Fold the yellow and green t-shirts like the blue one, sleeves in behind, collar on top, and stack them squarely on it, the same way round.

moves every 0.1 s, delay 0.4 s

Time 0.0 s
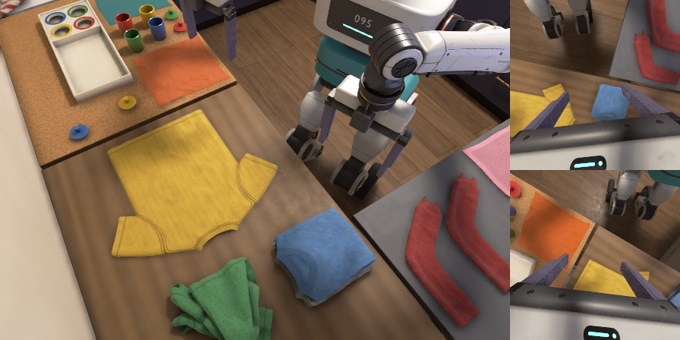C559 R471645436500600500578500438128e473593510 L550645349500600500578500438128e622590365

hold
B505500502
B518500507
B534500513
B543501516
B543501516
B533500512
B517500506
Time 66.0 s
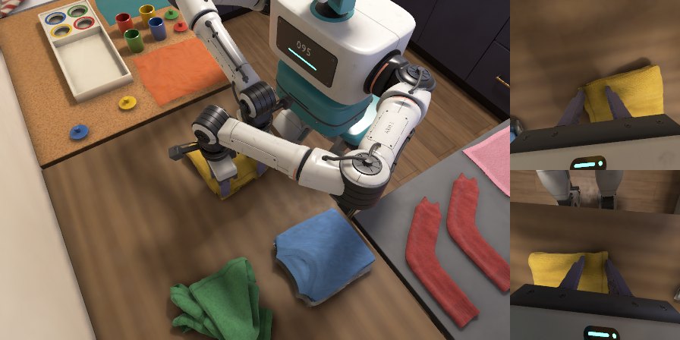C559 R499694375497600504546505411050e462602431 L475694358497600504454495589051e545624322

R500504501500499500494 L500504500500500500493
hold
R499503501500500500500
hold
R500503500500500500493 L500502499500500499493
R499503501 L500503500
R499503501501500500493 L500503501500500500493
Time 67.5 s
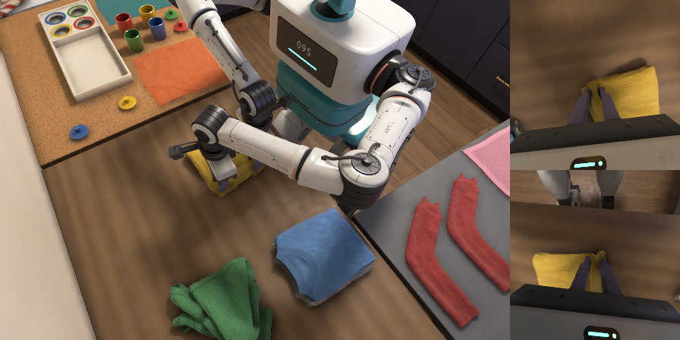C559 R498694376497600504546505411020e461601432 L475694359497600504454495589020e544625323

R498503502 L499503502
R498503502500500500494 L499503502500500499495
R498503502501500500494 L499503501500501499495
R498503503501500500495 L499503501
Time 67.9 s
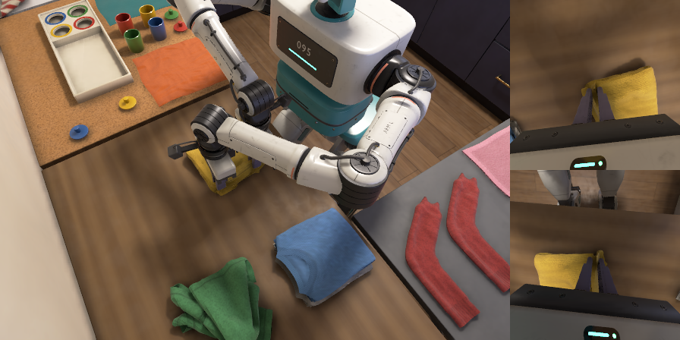C559 R498694376498600504546505411011e461602433 L474694360497600504454495589009e544625323

R498503503501500500495 L499503502500500500500
R498503502500500500495
L499503501
hold
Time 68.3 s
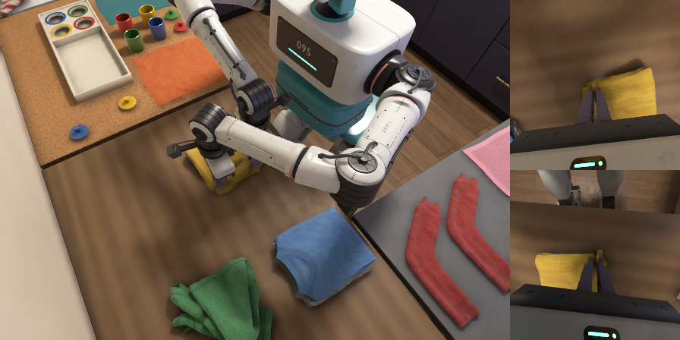C559 R498694377497600504546505411010e460601433 L474694360497600504454495589007e543624324

hold
R499501502 L499501501
R499499502 L499499501e500495501
R499496502 L499495501
R499492502 L499492501
R499490501 L499490501
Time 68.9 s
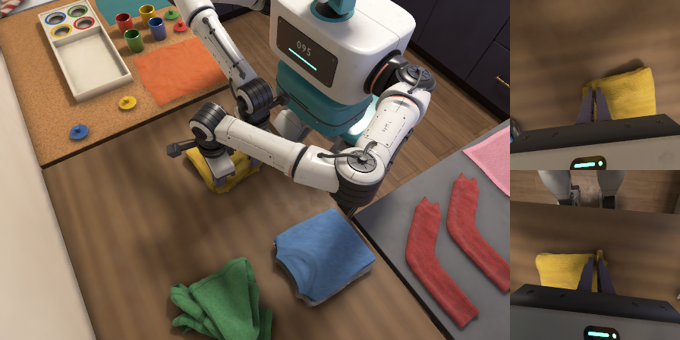C559 R497694377498600503546504411010e460601434 L474694360497600504454495588007e543624324

R499490501e503493503 L499490501
R499490501 L499490501
R500490501 L500490501
R500493501 L500493501
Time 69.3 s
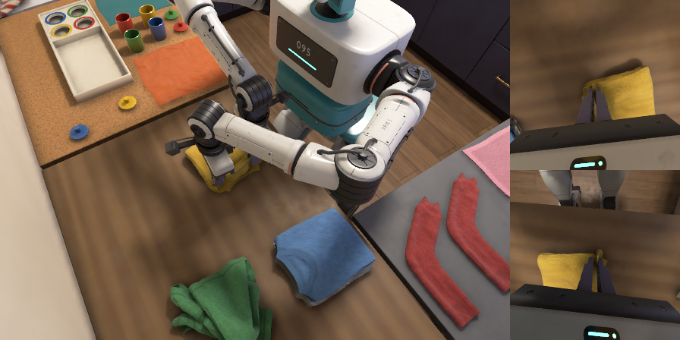C559 R497692378497600504546504411010e460600435 L474692361497600504454495588006e542622324

R500496500 L500496501
hold
hold
hold
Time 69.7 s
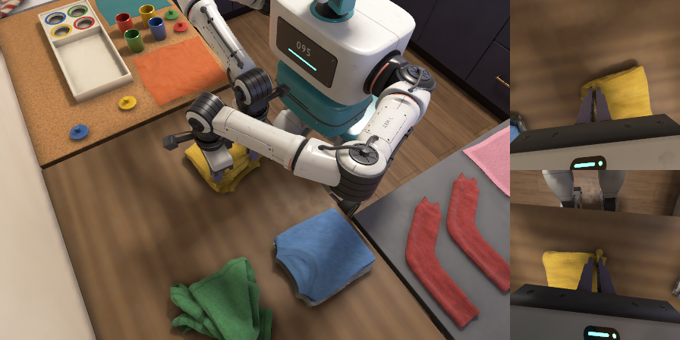C559 R497688378498600504546505411010e460598436 L473688361497600504454495589006e542620325

R500505500 L500505499
R500509499 L500509498500500500514
R501511498 L500510498
R501511498 L501509499500500500534
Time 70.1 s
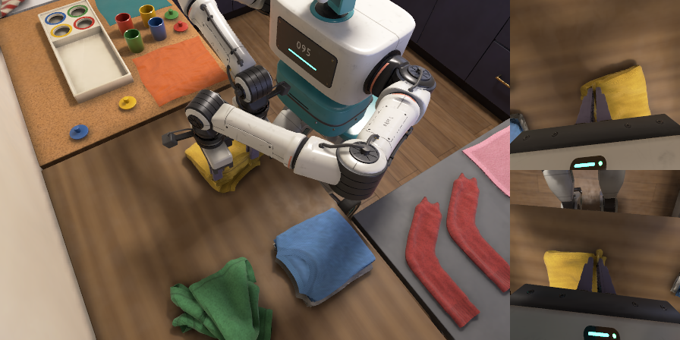C559 R497687378498600504546505411010e460597437 L473687362497600504454495589006e542620325

R501509499 L500506500
R501505499 L499502501499500500519
R500503499 L498500501
L498499502499500499500
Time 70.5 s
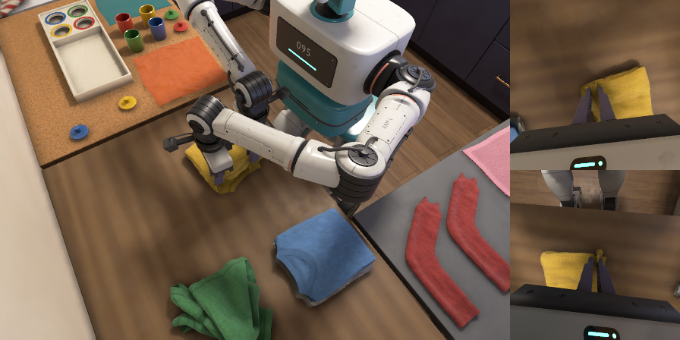C559 R497690378497600504546505411010e460599435 L473690361497600504454495589027e542621325

R500501500 L499501501
L500502501
L500505500
L500507500
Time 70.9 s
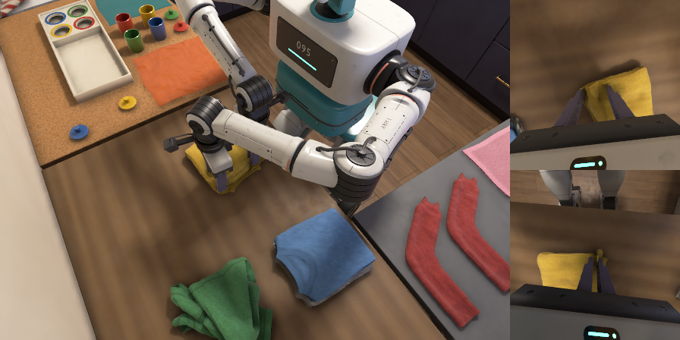C559 R497693377497600504546505411010e460600434 L473691361498600503454496589057e542622325

L500507500
L500506500
L500504500
hold
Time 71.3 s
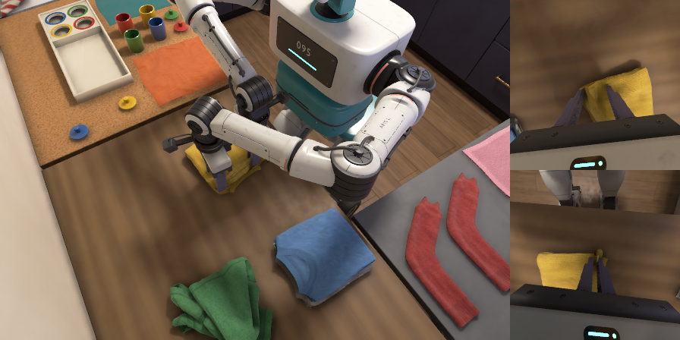C559 R497693377497600504546505411010e460600434 L473693362498600503454497589057e541622326

hold
L500503500500500500500
L500504500501500501493
hold
L500504500501500500490
L500504501501500500492
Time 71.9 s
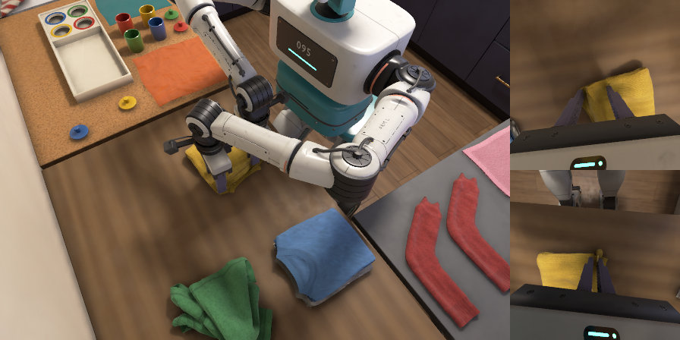C559 R497693377497600504546505411010e460600434 L473694362498600503454496589057e541623325

L500503501501500500490
L499504502
L499504502500500500492
L499503502501500500500
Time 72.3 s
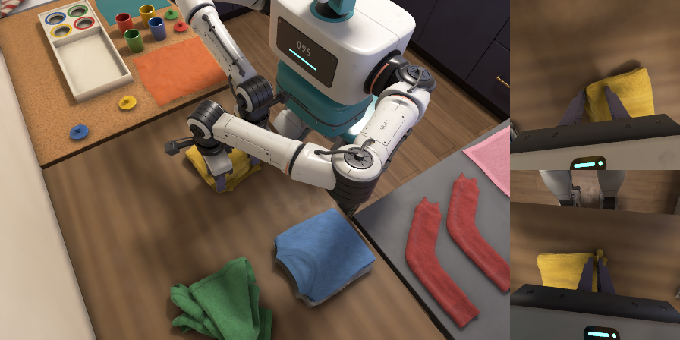C559 R497693377497600504546505411010e460600434 L472694362497600504454495589047e541624325

L499503502501500500493
L498504502501500501500
L498504502501500501492
L499504502502500501500
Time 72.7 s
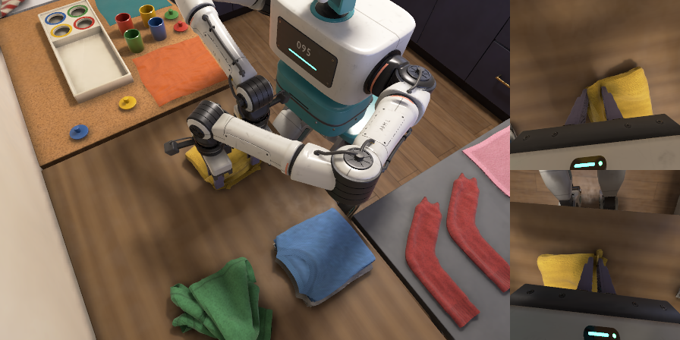C559 R497693377497600504546505411010e460600434 L472694363496600505454494588031e541624325

L499504502502500501490
L498504502503500501490
L499505502503500501493
L499504502503500501500
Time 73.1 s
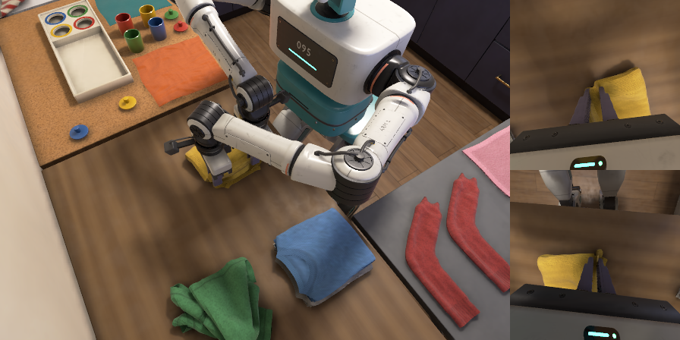C559 R497693377497600504546505411010e460600434 L472694363495600507454492588021e541624325

L499505502502500501494
L498505503501500501494
L498504503500500500495
L498505503500500500495
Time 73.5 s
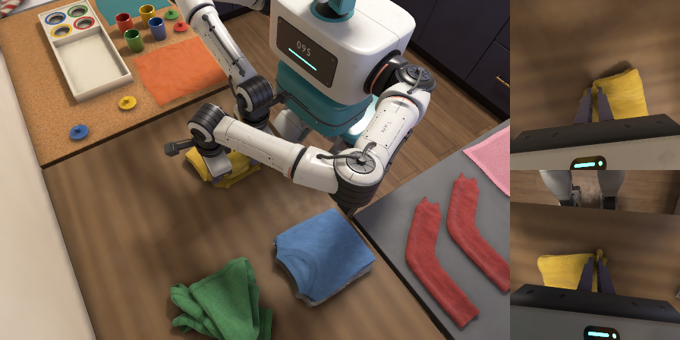C559 R497693377497600504546505411010e460600434 L471694364494599510454488588012e542625324

L499505502501500500495
hold
hold
L500505501500500500500
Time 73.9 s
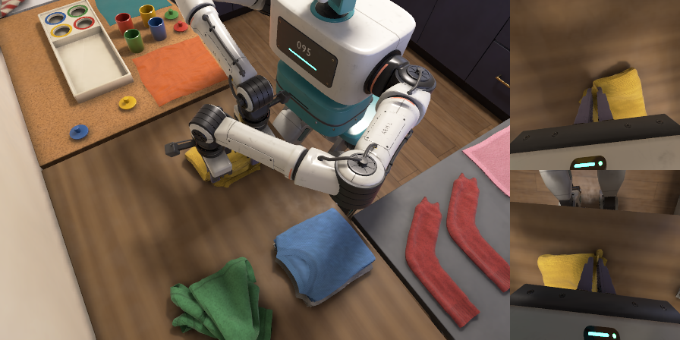C559 R497693377497600504546505411010e460600434 L470694365493599512454486588010e543626324

hold
hold
R499497501 L499500502
R498492502 L499495502
R497486503 L499488503499500499500
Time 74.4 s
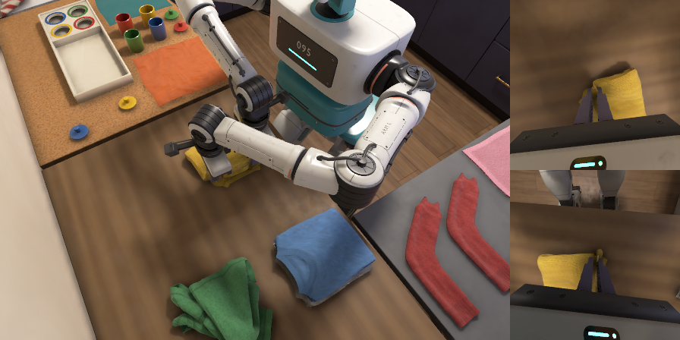C559 R497693377497600504546505411010e460600434 L470694365492599512454486588010e543626324

R497481504 L498482504
R496479505 L497480505499500499500
R495480507501500500500e500489510 L497480505498500499500
R495481509 L497482507
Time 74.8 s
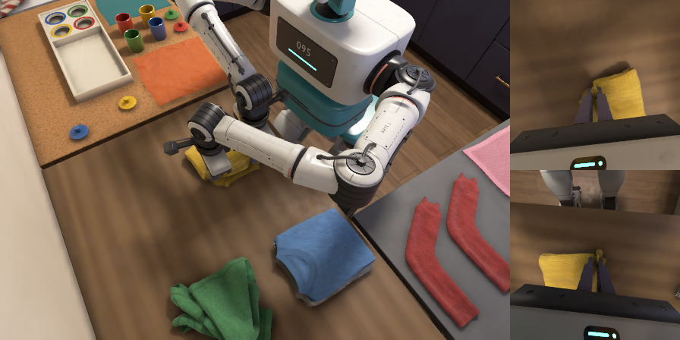C559 R497691378497600504546505411010e460599435 L470693365492599512454486588010e542625324

R494482510500500500500 L496483508499500500500
R493482511 L495485507499500499500
R493482512 L495486507499500499500
R494482511 L496486508498500499500
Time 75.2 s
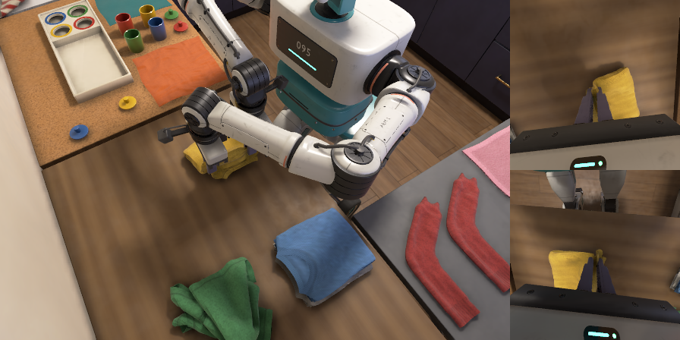C559 R495682380498600504546505411010e459595440 L469685367494599510454489588009e540621327

R494483511500500500500 L496486508
R494482510499500499500 L495485508499500499500
R494481509 L496484507499500499500
R495480508e500492514 L496483507498500499500
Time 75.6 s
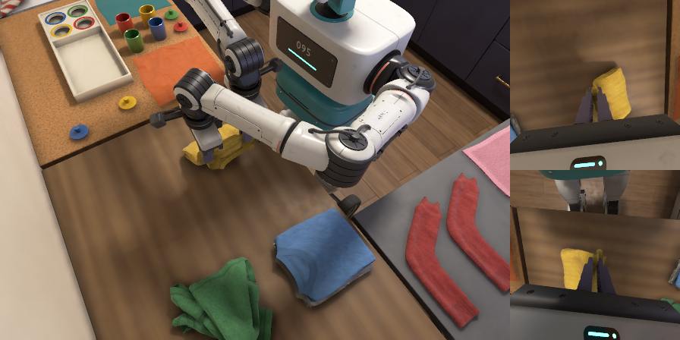C559 R492674385498600504546504411010e457592446 L467678371495600508454490588009e537617330

R496479506499499500500e501491513 L496482507497499499500
R497479506e500494513 L497481507497499499500
R497480506499498499500e499496512 L497481506498499499500
R498482504499498499500 L497483505498499498500
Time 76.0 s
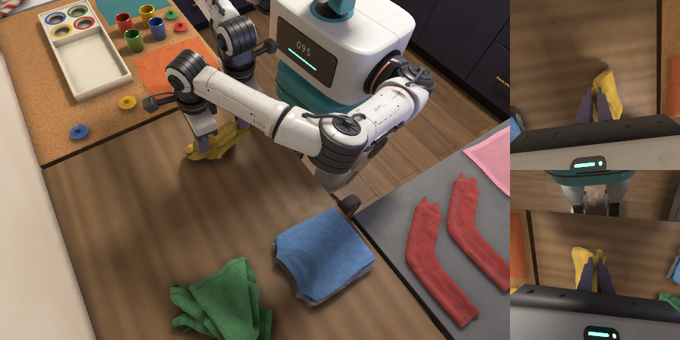C559 R489666389499600503546503411010e455590453 L465671374497600506454493588009e533613335

R498485503 L497485504498499499500
R498489503499499500500 L498490503498499499500
R499492502 L499493501
L499497501
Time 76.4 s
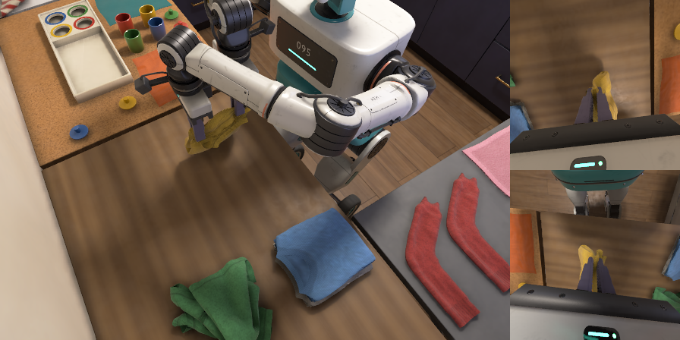C559 R488657392499600501548501412010e455587459 L464663377498600502452497588009e530608341

L500499500500499500500
hold
hold
hold
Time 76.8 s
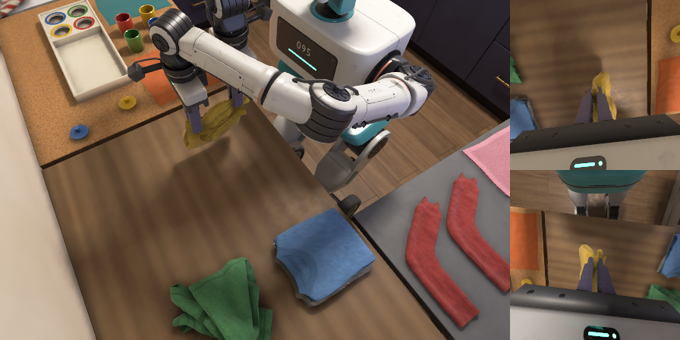C559 R487651394500600500549500413010e455586462 L463658378500600500451500587009e528605345

hold
hold
hold
hold
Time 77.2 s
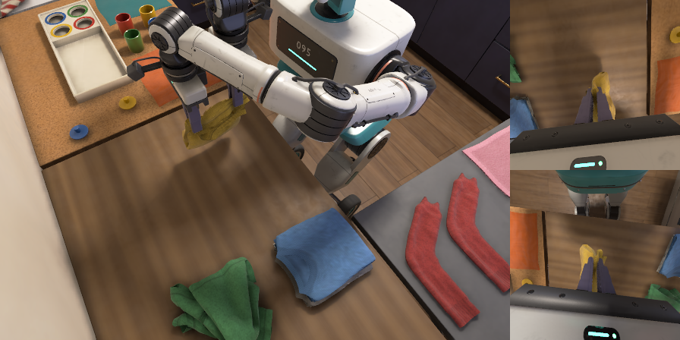C559 R487651394500600500549500413010e455585461 L463657378500600500450500587009e528605345

hold
hold
hold
R501498497500497500500 L502499496500498500500
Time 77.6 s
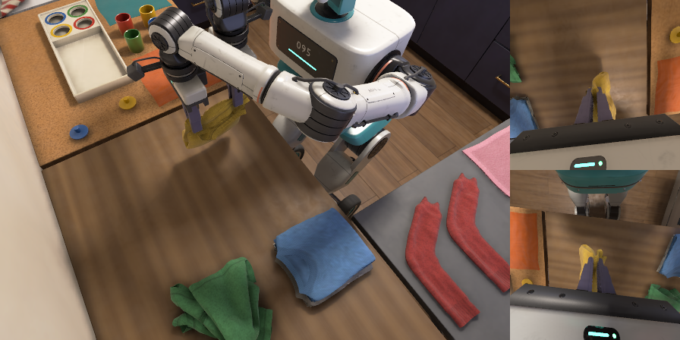C559 R487651393500600500549500413010e455586461 L463657378500600500450500587009e528605345

R503497494500494500500 L505498491500495500500
R504496490500492500500 L508496484500492500500
R504495487499490500500 L509494479500489500500
R505494485499488501500 L510493477500488500500
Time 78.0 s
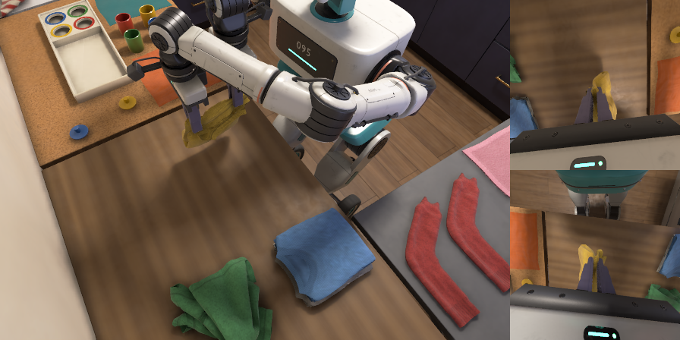C559 R487651393500600500549500413010e455586461 L463657378500600500450500587009e528605345

R505493485499487501500 L512493477499488500500
R504493486499488501500 L512493477499488500500
R504494487499488500500 L512494478500488499500
R503494486499488500500e507500488 L512494478500488499500
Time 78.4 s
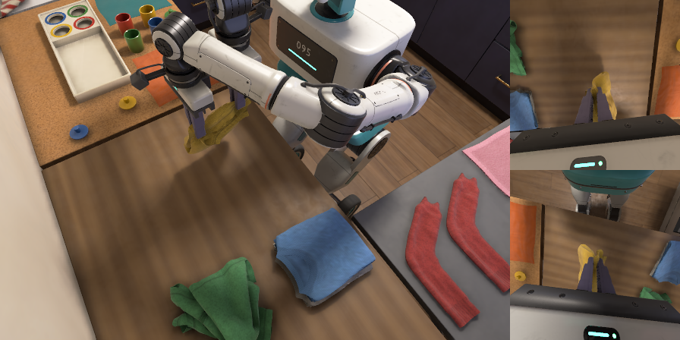C559 R489650389500600499559500419010e456586457 L466656372500600500441500580009e532604341

R503494485500488501500 L512494478500488500500
R503494485499488501500 L513495478500488500500
R503495485499488501500 L513495478500488500500
R503496485499488500500 L513496478500487500500
